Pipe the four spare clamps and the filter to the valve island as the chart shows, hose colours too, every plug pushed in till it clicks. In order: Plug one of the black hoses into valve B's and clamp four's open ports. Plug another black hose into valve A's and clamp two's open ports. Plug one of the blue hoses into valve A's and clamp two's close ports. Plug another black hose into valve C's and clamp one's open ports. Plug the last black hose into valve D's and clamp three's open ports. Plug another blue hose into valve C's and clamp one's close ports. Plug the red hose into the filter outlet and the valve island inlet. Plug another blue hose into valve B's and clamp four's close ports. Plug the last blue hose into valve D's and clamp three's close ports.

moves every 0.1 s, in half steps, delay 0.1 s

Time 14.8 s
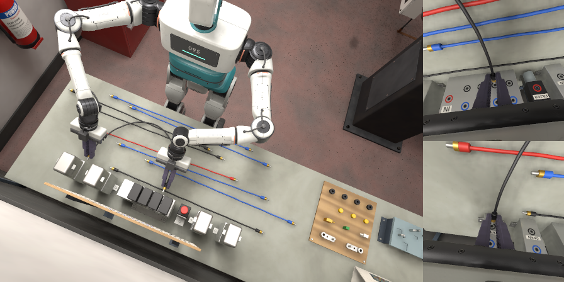C572 R403798322482588456593500463012e396715421 L485797291479581446593500464013e573734335

R491500480 L493500479
R493500483 L493500483502500500500
R493498483 L493498483
R493498481 L491498480
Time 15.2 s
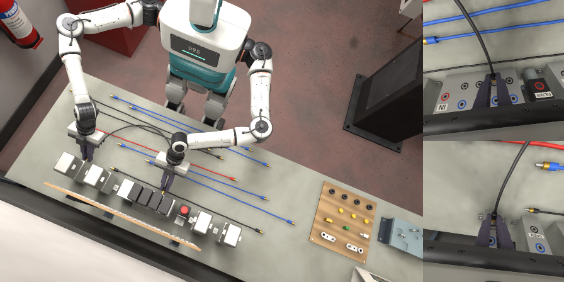C572 R401798319483589457593501463012e398716418 L483797287479583448593501463013e571734335

R490498474 L490500474
R487498469 L489500470
R485498465 L487498466496500501500
R484498461 L484500459
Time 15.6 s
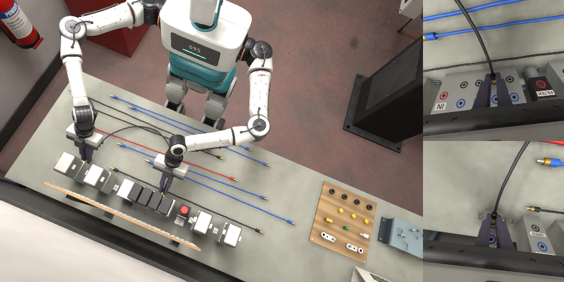C572 R400798317483590460593501463012e400718415 L482797286480584450593500463013e568734335

R484498461
R484498463 L489498470
R488498472 L493498479
R491498480 L498498488
